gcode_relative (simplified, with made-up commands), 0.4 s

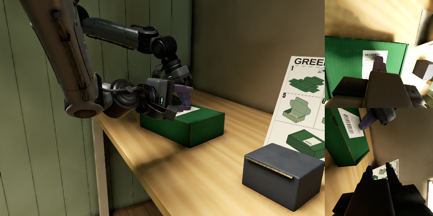R 356 -189 162, 97 20 -15, 15 3 99, 40. L 466 -34 99, 26 -32 -91, 12 -93 36, 0. Base. Camera -12 -736 322, 46 85 -28, 88 -48 0

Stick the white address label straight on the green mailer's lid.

T1 G91 G1 X0.6 Y-2.3 Z0.9
T2 G91 G1 X-8.6 Y-1.7 Z-4.1 A0.0 B0.0 C0.0 S0.2
